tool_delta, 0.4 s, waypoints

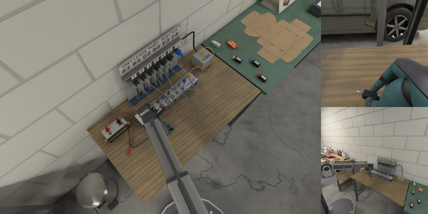R 41 1125 380, 48 83 29, 28 17 -95, 0, tips 15 38 121, 16 63 122, 7 33 76, -8 28 69, -16 30 59. Base. Camera 1949, -2 90 43, 100 2 0

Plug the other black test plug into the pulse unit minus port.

R512494444526518525500t501513495i502486496m500500495r500500496l500501498 B500500500
